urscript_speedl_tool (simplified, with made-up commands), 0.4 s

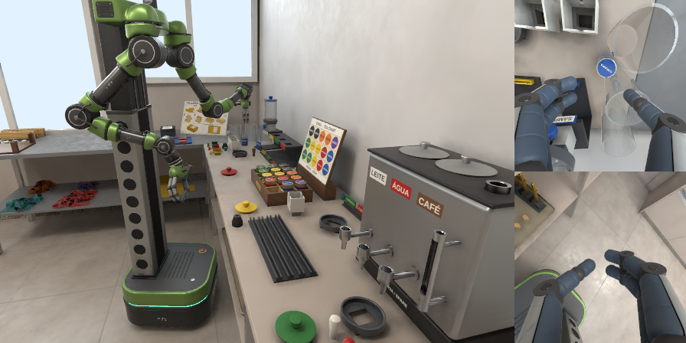R -329 536 1156, 12 78 -61, -52 -48 -71, 12, tips 0 -15 146, 12 14 147, -12 14 147. L -89 382 2185, 0 100 -1, -21 1 98, 62, tips 0 40 146, 12 -39 147, -12 -39 146. Base. Camera 1358, 0 34 94, 100 0 0

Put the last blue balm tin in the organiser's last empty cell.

right: speedl(in_tool([0.000, 0.000, -0.001, 0.00, 0.00, 0.00]), a=5)
right: rq_move(231)
right: set_thumb([0.000, 0.000, 0.000])
right: set_index([0.000, 0.000, 0.000])
right: set_middle([0.000, 0.000, 0.000])
left: speedl(in_tool([0.004, 0.018, 0.029, 0.00, 0.00, -0.03]), a=5)
left: rq_move(131)
left: set_thumb([0.000, 0.000, 0.000])
left: set_index([0.000, 0.000, 0.000])
left: set_middle([0.000, 0.000, 0.000])
set_base([0.000, 0.000, 0.000])
